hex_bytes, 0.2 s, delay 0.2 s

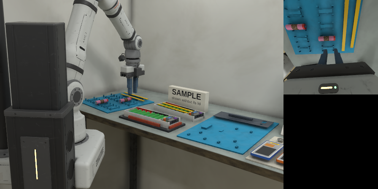R -38 370 1525, 0 100 -1, 72 0 70, 22. Camera 1257, 0 25 97, 100 -1 0

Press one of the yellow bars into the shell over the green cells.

9028CD7FF7FB80F826CC6
